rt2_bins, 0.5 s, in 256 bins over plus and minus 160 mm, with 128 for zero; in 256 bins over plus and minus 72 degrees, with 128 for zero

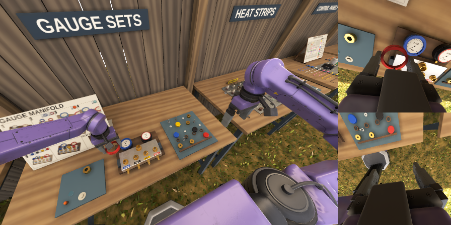R 303 -416 274, 0 0 -100, 0 -100 0, 94. L 495 127 102, -1 0 -100, 14 -99 -1, 69. Base. Camera 124 -32 644, 64 -28 -72, -40 -92 0

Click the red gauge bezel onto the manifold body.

0 128 128 128 128 128 128 0 146 34 123 128 128 128 96 128 128 128
